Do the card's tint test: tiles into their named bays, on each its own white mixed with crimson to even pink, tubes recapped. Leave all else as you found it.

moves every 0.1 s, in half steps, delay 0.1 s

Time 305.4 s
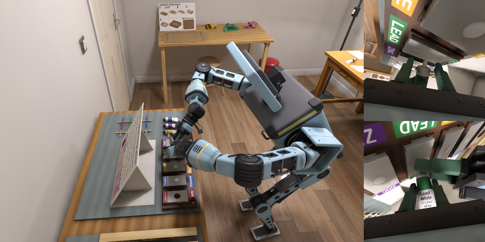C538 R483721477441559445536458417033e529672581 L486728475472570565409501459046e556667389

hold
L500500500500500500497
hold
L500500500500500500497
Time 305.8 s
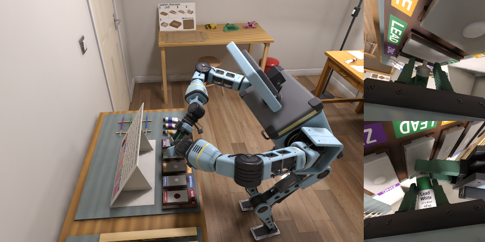C538 R483721477441559445536458417033e529672581 L486728475472570565409501459040e556667389

hold
L500500500500500500497
hold
L500500500500500500497
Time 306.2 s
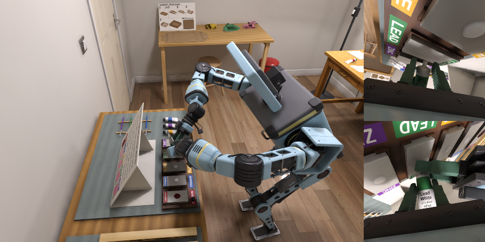C538 R483721477441559445536458417033e529672581 L486728475472570565409501459034e556667389

hold
L500500500500500500497
hold
L502500500500500500497
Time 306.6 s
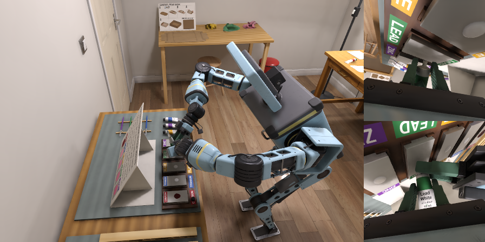C538 R483721477441559445536458417033e529672581 L486728475472570565409501459028e556667389

hold
hold
L500500500
hold
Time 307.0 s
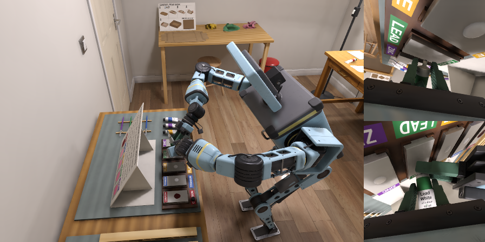C538 R484721477441559445536458417033e529672581 L486728475472570565409501459028e556667389

hold
hold
hold
hold
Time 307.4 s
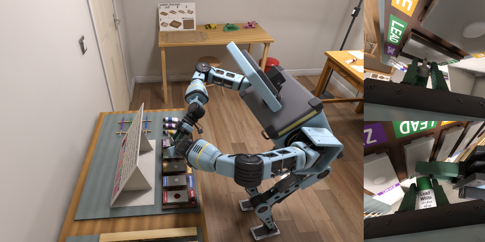C538 R483721477441559445536458417033e529672581 L486728475472570565409501459027e556667389

hold
hold
hold
L502500498
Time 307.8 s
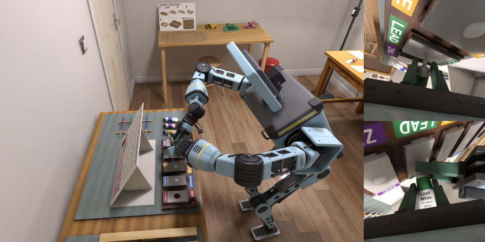C538 R483721477441559445536458417033e529672581 L486728475472570565409501459027e556667389

hold
hold
hold
hold
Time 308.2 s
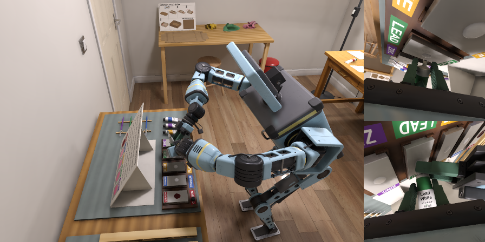C538 R484721476441559445536458417033e529672581 L486728475472570565409501459027e556667389

hold
hold
L500500500
hold
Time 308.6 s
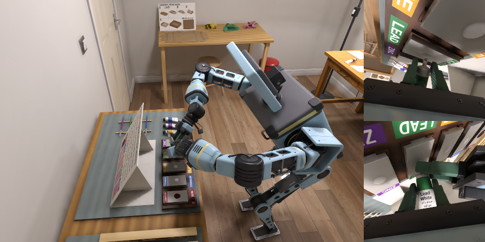C538 R484721476441559445536458417033e529672581 L486728475472570565409501459027e556667389

hold
hold
hold
hold
